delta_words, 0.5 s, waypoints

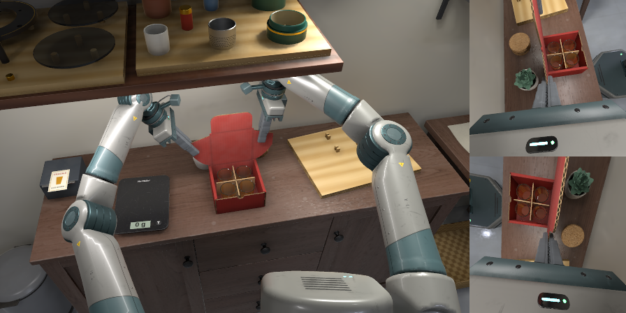R 77 790 849, -14 99 -2, -18 0 98, 2. L -134 807 810, 52 85 9, 18 0 -98, 2. Base. Camera 961, -1 72 70, 100 1 0

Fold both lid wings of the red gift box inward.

R near 4 cw 8 open 1 L right 2 near 8 ccw 8 open 1 B500500500
